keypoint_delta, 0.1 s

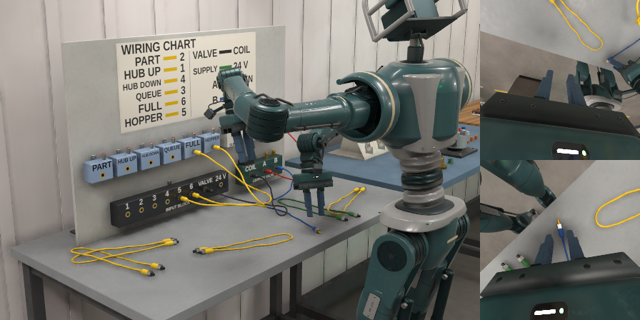R 222 662 1853, 8 96 -25, -94 -1 -34, 28. L 16 444 1687, 20 97 -16, 62 0 78, 28. Base. Camera 723, 0 26 97, 100 1 0

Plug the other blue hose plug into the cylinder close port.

R499509501 L500500500 B500500500
